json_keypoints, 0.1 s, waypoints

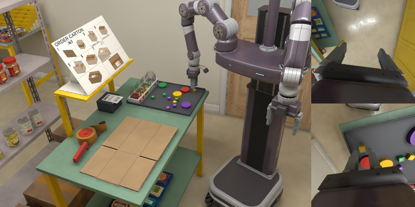R 30 -424 56, 0 1 -100, 95 30 1, 32. L 399 303 304, 0 0 -100, 0 100 0, 94. Base. Camera 1380 639 1080, -57 -61 -56, -69 72 -8
{"right": {"points": [29.1, -425.5, 175.7, 5.0, -432.0, 55.5, 54.4, -416.6, 55.9]}, "left": {"points": [398.7, 302.6, 423.8, 398.6, 359.6, 303.8, 398.6, 245.6, 303.8]}, "base": [0.0, 0.0, 0.000]}

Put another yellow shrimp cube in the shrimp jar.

{"right": {"points": [26.8, -424.5, 146.5, 2.8, -431.2, 26.3, 52.2, -415.7, 26.7]}, "left": {"points": [399.2, 303.1, 423.5, 399.1, 360.0, 303.5, 399.1, 246.0, 303.5]}, "base": [0.1, 0.0, 0.000]}
